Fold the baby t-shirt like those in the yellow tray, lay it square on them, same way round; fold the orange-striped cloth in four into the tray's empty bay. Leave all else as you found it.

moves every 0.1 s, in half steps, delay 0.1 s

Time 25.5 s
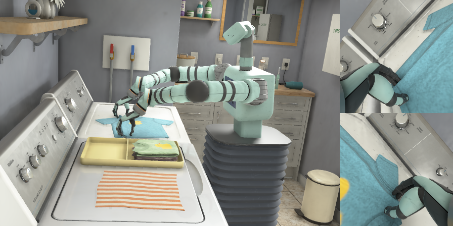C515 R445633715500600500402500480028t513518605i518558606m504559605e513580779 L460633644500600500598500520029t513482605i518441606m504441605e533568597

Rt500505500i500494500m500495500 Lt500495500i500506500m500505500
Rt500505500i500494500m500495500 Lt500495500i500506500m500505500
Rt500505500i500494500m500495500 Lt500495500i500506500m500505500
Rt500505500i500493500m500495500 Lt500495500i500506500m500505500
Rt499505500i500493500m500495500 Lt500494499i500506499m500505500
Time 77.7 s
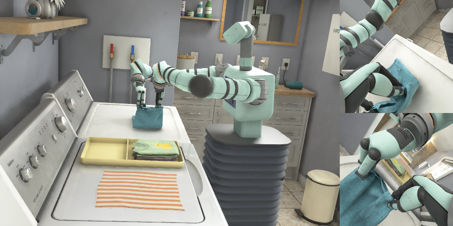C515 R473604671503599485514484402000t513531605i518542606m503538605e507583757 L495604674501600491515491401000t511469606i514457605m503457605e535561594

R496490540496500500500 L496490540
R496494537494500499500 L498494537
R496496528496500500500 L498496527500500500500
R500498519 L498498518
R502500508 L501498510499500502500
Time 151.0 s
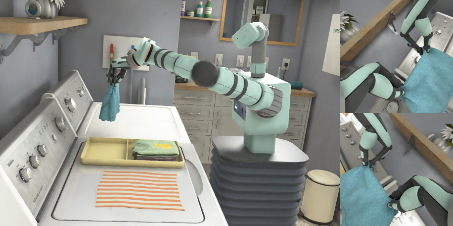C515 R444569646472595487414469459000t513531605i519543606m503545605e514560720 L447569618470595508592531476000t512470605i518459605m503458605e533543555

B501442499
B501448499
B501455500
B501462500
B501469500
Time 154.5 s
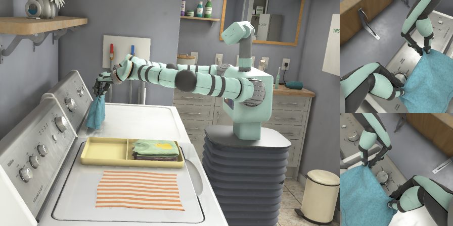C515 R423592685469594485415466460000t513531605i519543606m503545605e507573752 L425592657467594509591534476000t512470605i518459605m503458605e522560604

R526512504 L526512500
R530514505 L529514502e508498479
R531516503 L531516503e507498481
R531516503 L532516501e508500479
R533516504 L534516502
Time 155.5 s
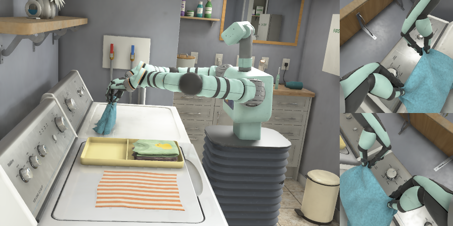C515 R438600686469594485415465460000t513531605i519543606m503545605e510580764 L441600658467594509591534476000t512470605i518459605m503458605e526560593

R531516503e507504516 L531518503500500500500
R528518504 L529518502
R529520502 L529518502
R528522504 L529520502
R528520504 L528522504
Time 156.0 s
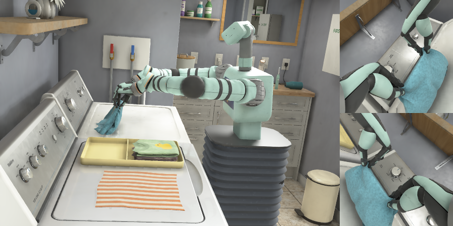C515 R446605687469594485415465460000t513531605i519543606m503545605e512582769 L449605659467594508591534476000t512470605i518459605m503458605e528563589

R528522504 L527522502
R528524504 L528522501
R527524502 L528522501
R527522502 L527524502
R527524502 L527526502e503510495
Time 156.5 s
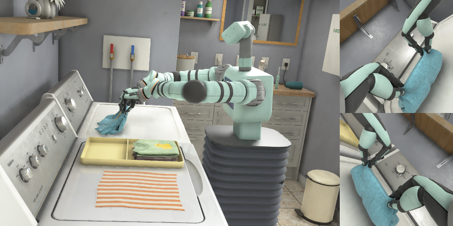C515 R453611687469594485415465460000t513531605i519543606m503545605e514587772 L456611659467594508591534476000t512470605i518459605m503458605e529567586

R525524501 L527524502e503510495
R524524503 L525524501e502514497
R526526504 L525526501e502516497
R524526503 L524526503
R524526503 L524526503
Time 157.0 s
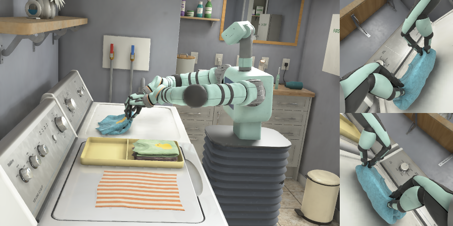C515 R460618688469594485415465460000t513531605i519543606m503545605e517592775 L463618660467594508591534476000t512470605i518459605m503458605e530570584

R524526503 L523526500
R522526502 L523526500
R521526501 L521524501
R518524502 L518524502
R515518502 L515520502
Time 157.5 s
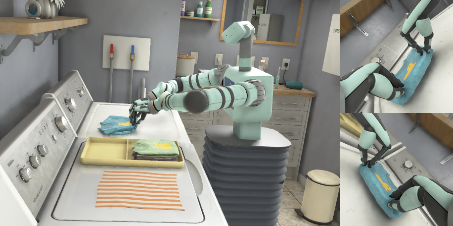C515 R466625689469594485415466460000t513531605i519543606m503545605e519597776 L468625660467594508591534476000t512470605i518459605m503458605e531576583

R511512502 L511514502
hold
R503502499
hold
hold
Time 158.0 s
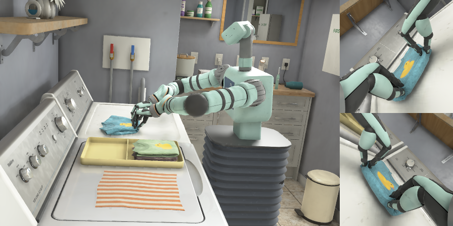C515 R468628689469594485415466460000t513531605i519543606m503545605e521599777 L470628661467594508591534476000t512470605i518459605m503458605e532578583

Rt502524490m501493497 Lt503477491
Rt501516493i498491496m501498498 Lt502485494i499508497m500500499
Rt500501498i499505500m500507500 Lt501499498i500492501m500491500
Rt499490499i499514500m500513500 Lt501509499i500485500m500486500
Rt499488500i499518500m500512500 Lt501512500i500484500m500485501
Rt500489500i499512499 L503500499i500486498m500491501
Rt500495500i499504499 Lt500505500i500493499
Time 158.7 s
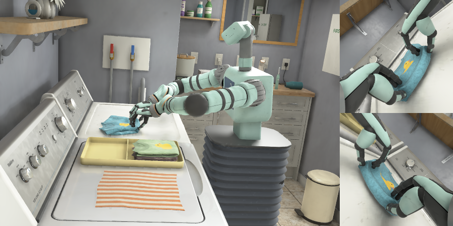C515 R468628689469594485415466460023t512522604i518558606m504557605e521599777 L470628661467594508591534476021t513478604i518445606m503443605e532578583

Rt500499500 Lt500501500i500498500
Ri500499500
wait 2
R502488501501500498500e492484502 L502488501501500498500
R502474501502498497500 L502474501499500497500
R503460499503498495500 L501462498499502494500e497458501
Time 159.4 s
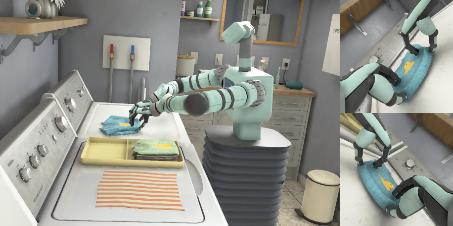C515 R468627689470594486415467460026t513520604i518559605m504559605e520598777 L470627661468594509591533476026t513480604i518441605m503441605e532578583

R501452498504498493500 L501452498498502492500
R497450501506498490500 L498450499497502489500
R493454500506496487500 L493454500496504488500
R480458497506496487500m500499500 L479456499496504488500
R469460497507496488500 L467458496496504488500
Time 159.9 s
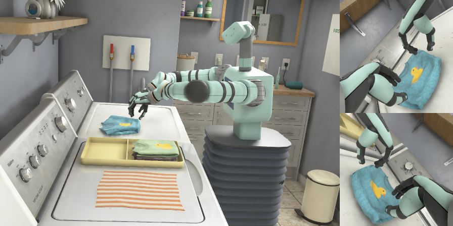C515 R466614689479597489413477456026t513520604i518559605m504559605e516587776 L469614660477597507593524473026t513480604i518441605m503441605e531565583

R455462496506496490500 L455464496495504485500
R444466496505498489500 L447466495497502486500
R439472495505498489500 L439472495497502489500
R440478494505496492500 L438480494496504491500
R449486494504498493500 L449486494497502493500
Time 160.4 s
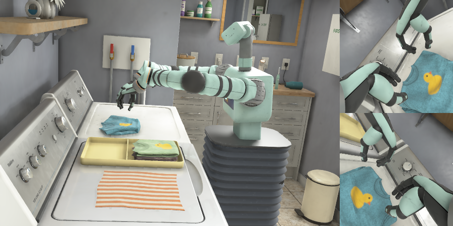C515 R452605688491599495413489452026t513520604i518559605m504558605e511578767 L455605659490599504594511469026t513480604i518441605m503441605e528558591

R464492497503500495500 L464492497498500496500
R484496499 L485496498
R497498501 L498498499500500500500
L503500499
hold
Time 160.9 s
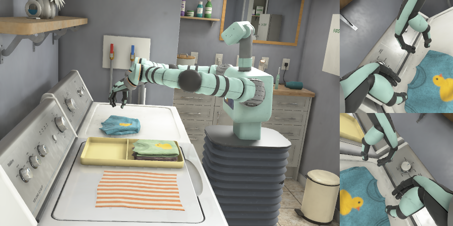C515 R445603687494600497413493451026t513520604i518559605m504558605e509575761 L448603658493600503595507468026t513480604i518441605m503441605e525558596

hold
hold
R493508500500502500500 L492506497498498499500
R482516503501506498500 L480514495499494497500
R470526503502510497500 L469526493499490497500
R463534503502512497500 L463536491498488496500
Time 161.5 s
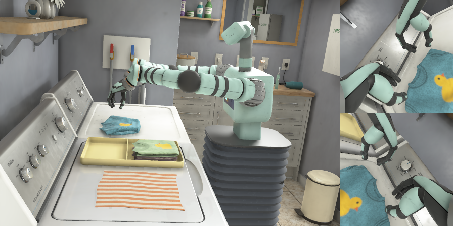C515 R443605687495600497412494453026t513520604i518559605m504558605e508576759 L446605658494600502595506470026t513480604i518441605m503441605e524559598

R463542503502514497500 L461542490498486496500
R466546502502516497500 L466546491499484494500
R473550502502516497500 L472550492499484494500
R479552503502514497500 L478552494499486497500
R486552503502510497500 L487554494498490499500
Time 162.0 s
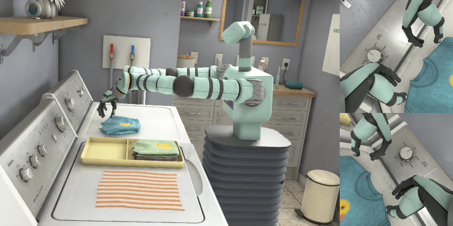C515 R433617688499600499406499466026t513520604i518559605m504558605e507579749 L436617655500600500599500483026t513480604i518441605m503441605e520567609

R492550502501506498500 L492550495498494499500
R494540501500504500500 L495540497500496500500
R497528501500504500500 L500528500500496500500
R502514501 L503514499
R504504500
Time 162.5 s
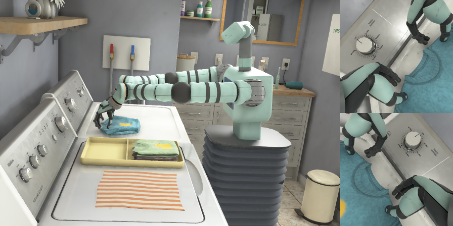C515 R430629689502600500404502472026t513520604i518559605m504558605e508584744 L433629654502600500599498490026t513480604i518441605m503441605e519574614

L502500501
hold
hold
R502504501 L503506499
R502510501 L503512499
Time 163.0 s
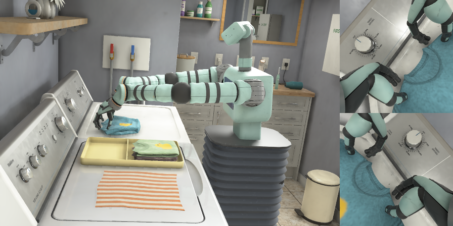C515 R430630689502600500404502472026t513520604i518559605m504558605e508585744 L433630654501600500599499490026t513480604i518441605m503441605e519574615

R503514499 L503512499
R503512499 L502510501
R503508499 L502508501
L503504499e497496505
hold
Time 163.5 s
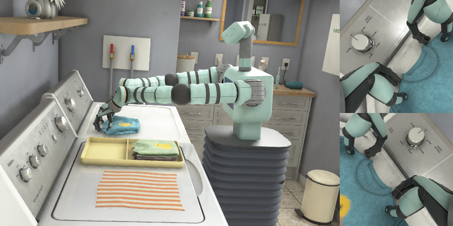C515 R430632689501600500404502472026t512520604i518559605m504558605e508586743 L433632654501600500599499490026t512480604i518441605m503441605e519576615

hold
Lm500501500
Rt500504500i500496500m500496500 L503504499t500496501i500505500m500505500
R504504500 L504504500
R506504501499500502500i500495500m500496500 L506504499501500503500t500496500i500505500m500505500
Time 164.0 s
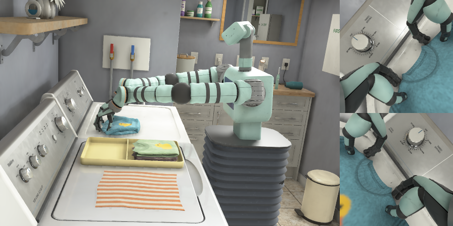C515 R430632689502600500404502472023t512522604i518557605m504556605e508586743 L433632654502600500599498490022t512478605i518444605m503444605e519575615

R504504500t501504500i500495500m500496500 L506504499t501494500i500505500m500505500
R504504500501500503500i500495500m500496500 Lt501494500i500505500m500505500
R504504500t500503500i500495500m500496500 L504504500501500503500i500506500m500505500
R505504503499500502500t500503500i500495500m500496500 L506504499t500494500i500506500m500506500
R505504503498500503500t500503500i500495500m500496500 L506504499t500494500i500506500m500506500
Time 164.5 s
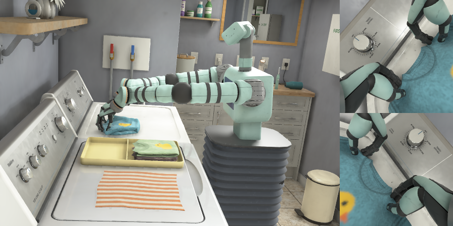C515 R431632689500600500404500472011t512526604i518549605m504550605e508586745 L434632654499600500599501490008t512472605i518451606m503452606e519574613

R503504502t500503500i500495500m500495500 L504506500499500502500t500494500i500507500m500506500
R504504500t500503500i500494500m500495500 L504506500t500493499i500507498m500506499
Rt500504500i500494499m500495500 Lt500492499i500508497m500506499
Ri500494498m500495500
Rt501504500i500495498m500495500 Lt501490497i499506498
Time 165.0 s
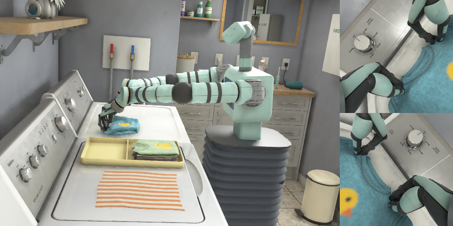C515 R432632689499600500404499472000t512530604i518542606m504543605e509587747 L435632654499600500599501490000t512467606i518460605m503460605e519574612

Rt501504500m500495500 Lt502484494i498508496m501504497
Rt501505500 L501506498t503479492i498511495m501506497
R502500501499500502500t500506500 L503500499502500501500
R502492501t501504499i499502501 L504492498501500503500
R502480501501500503500t501510496i499497499m500494497 L506480499
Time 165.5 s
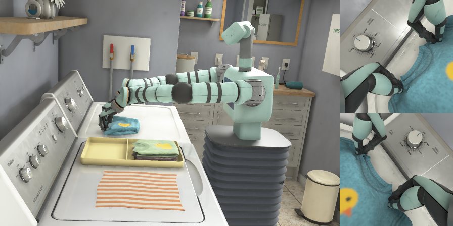C515 R432632689498600499404498472000t512532606i518540605m503541607e509587748 L435632654498600501599502490000t510463605i518462604m503461606e519574611

R504468500500500504500t502516494i498492497m501493496 L509468501501500503500
R509462501499500506500t502518493i498489495m501492496e497476517 L511460502501500506500
R508458503497500505500e497476517 L512456500501500506500
R508458503497500505500i501488495m500495497 L512458500500500504500
R509458501499500506500 L511460502500500507500t502501500i500496501m500498499
